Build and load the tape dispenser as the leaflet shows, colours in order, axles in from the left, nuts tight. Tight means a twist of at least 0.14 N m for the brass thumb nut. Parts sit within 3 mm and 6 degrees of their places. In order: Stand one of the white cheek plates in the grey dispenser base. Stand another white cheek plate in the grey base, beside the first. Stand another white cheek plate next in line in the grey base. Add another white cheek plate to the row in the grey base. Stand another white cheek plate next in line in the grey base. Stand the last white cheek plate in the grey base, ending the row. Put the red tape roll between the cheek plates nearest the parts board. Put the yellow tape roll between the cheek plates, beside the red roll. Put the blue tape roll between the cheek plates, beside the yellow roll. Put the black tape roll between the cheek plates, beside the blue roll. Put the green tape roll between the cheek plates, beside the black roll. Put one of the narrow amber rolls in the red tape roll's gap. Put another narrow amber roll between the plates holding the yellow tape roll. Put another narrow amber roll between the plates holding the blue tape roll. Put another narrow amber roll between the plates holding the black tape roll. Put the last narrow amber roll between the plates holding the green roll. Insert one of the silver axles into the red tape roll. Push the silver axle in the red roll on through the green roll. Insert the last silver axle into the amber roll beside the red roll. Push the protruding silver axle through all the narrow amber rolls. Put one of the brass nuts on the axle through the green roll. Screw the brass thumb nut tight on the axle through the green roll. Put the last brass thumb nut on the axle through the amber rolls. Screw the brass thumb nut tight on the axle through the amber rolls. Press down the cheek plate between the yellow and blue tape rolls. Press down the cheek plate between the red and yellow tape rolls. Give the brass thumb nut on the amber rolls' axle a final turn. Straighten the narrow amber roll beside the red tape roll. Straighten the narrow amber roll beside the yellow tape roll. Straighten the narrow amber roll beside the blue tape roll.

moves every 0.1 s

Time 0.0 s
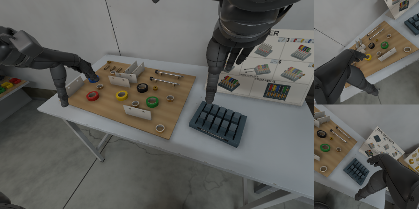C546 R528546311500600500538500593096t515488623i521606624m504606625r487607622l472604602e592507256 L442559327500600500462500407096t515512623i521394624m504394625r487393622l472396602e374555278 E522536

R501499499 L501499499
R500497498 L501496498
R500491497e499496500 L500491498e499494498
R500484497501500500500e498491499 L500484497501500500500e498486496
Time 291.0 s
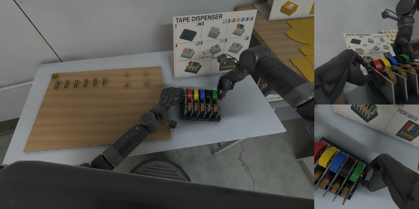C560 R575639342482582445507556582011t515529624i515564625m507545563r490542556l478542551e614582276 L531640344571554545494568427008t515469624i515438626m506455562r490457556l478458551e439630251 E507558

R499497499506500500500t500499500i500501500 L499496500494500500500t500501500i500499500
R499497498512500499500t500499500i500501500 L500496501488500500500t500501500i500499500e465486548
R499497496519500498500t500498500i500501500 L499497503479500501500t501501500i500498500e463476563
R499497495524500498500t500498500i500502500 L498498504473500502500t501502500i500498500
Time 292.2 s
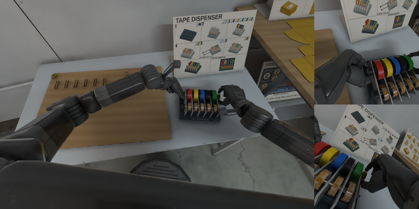C560 R575639340489588546507455589017t515524624i515570625m507544570r490540562l478540556e627589237 L531640345564568464493458409015t516475625i515432625m507458572r490459564l478460558e427602302 E507558

R498502496527500498500m499500502r500500502l500500502e474543458 L500500503470500502500m500499502r500500502
R499503496524501498500r500500502l500500502 L500500503474500501500r500500502l501500501
R501504496519502499500m500500502r500500502 L499500502480500501500l501500501
R502504497512501499500m500500502r500500502l501500501 L499500501487501501500m500499501
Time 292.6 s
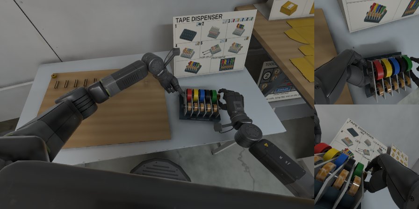C560 R575639339491570570506430571017t515524624i515570625m506544572r490540565l478540558e615605221 L531639346563553443494430429015t516475625i515432625m507457573r490459566l479460559e435598307 E507558

Rm500500502 Ll500501501
L500499499499500500500
Rm500500501l500499501
R500499500500501500500 Lt500499500i500499500
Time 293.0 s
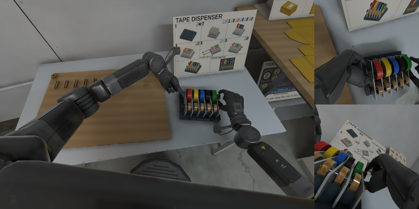C560 R575639339491569572506428569017t515524624i515570625m506543574r490540566l479539559e612608219 L531639346562552441494428431015t516475625i515432625m507457574r490459566l478461560e437598308 E507558

R499499500t500504500i500495500 L498500500t500494500i500504500
R498499501500501499500 L498501499
Rt500504500i500495500 Lt500495500
Rt500503500i500494500 Lt499495500i500504500
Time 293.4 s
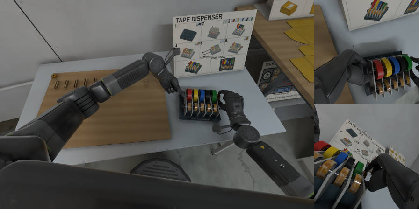C560 R575639340493569572506428569012t515527624i515566626m506543574r490540566l479539560e611608219 L531640345562552441494428430009t516470625i515435625m507456574r490459566l478461560e437598307 E507558

R499499500497500501500i500496499 L499499499504499499500t499500499i500504500
R499498501491500501500t501507498i501491497m500500498r500500498l500501498 L499499499510499499500t500496498i500503499
R499497503484500501500t501513496i502486495m500500497r500500497l501500497e531469530 L499499498518500499500t501490497i501508498m500500498r500500498l501500498
R499496504478500501500m500500497l501501497 L500497497524500498500t501484496i502512496m500500497r500500497
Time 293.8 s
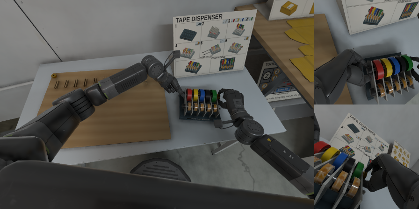C560 R575639340492579560507440580010t515528624i515564625m506544572r490540564l479539557e618602226 L531640345563561452494442418007t516469624i515437625m507456573r490459565l479461559e433599306 E507558

R500497504475500502500t501514496i502487496m500500497r500500497l501501497 L499497496528500498500t501485496i502513496m500500497l501499497
R500497504472500502500m500500497r500500497 L499498496530500497500t501485496m500500497r500500497
R500497504471500502500m500500497r500500497l500500498 L499498495531500497500m500500497r500500497l501500497
R500498504470500502500m500500497r500500497l500500498 L499498495532500497500m500500497r500500497l500500498
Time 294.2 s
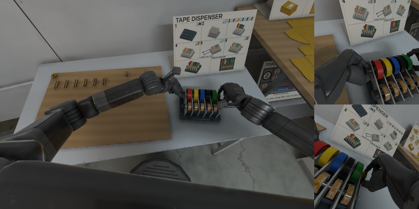C560 R575639341489596526509475597010t515528624i515564625m506544568r490540560l479540554e627588241 L531639345566573482492482402006t516468624i515436625m507456569r490459561l479460555e425605299 E507558

R500499505468500503500 L499499495535500497500t500486496i502514496m500500497r500500497l500500498e494529463
R500499505466500503500m500500497r500501497l500501498 L499499495537500497500t500487496m500500497r500500497l500500498
R500499506466500503500 L499500495536499497500
R499500505469500503500m500500497l500501498 L499501496533499497500m500500497r500499498l500499498
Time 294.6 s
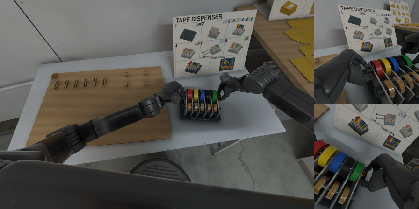C560 R576639341485597479509522597010t515528624i515564625m506544565r490541557l479541552e624583259 L531640344569570519492532406006t516467624i515436626m507456566r490460558l479460553e424617282 E507558

R498500505473500503500m500501498r499501499 L498501496530500497500
R498500504476500502500 L499500497528500497500
R499500503480500501500 L499500497523499497500t500487496m500499499r499499499l500499499
R499500502485500501500m500500499r500502499 L499501497518499499500e537518446
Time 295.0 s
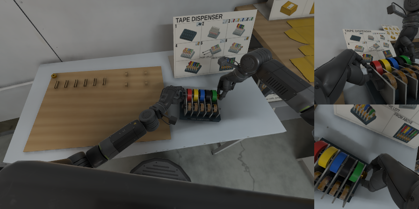C560 R575639342482584449507552585011t515529624i515564625m506545563r490542557l478541551e616582272 L531639344571556541494564423007t516468624i515436626m507456563r490458557l478459552e432628260 E507558

R499499501492500501500 L499502498
R499499500497500500500 L499502499504500500500r500499499
hold
hold
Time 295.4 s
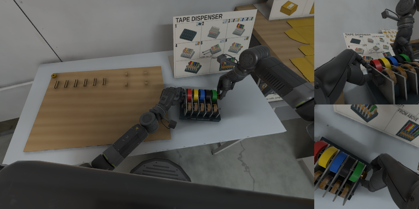C560 R575639342482582445507556582011t515528624i515564625m506545562r490543556l478541551e613582276 L531640344571554545494568427007t516468624i515436626m507455563r490457556l478458551e439630251 E507558

hold
R499498500t501510498i501490498 L498498499t500490497i502511496
R499497500501500500500t500504499i500497499 L498496499499500500500t500497499i501504499
R499497499506500499500t500499500i500501500e507496494 L498495500494500500500t500501500i500499500
R499497498511500499500t500498500 L499495502488500500500t500501500i500499500e465485548
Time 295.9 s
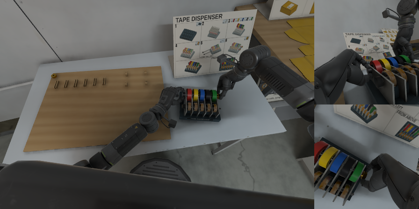C560 R575639342482584448507554584012t514528624i515565625m506545562r490543556l478541551e615582275 L531639344571555543494566425009t515469624i515436625m507455563r490457556l478458551e434629255 E507558

R499497496518500499500t500498500i500501500 L499497503480500501500t500501500i499498500e464476562
R499498495524500498500t500497500i500502500 L498499503473500503500t501501500i500497500
R500497494528500498500t500498500 L498499503469500504500t501503500i500497500
R499498493531500498500m500500501 L500498503465501503500
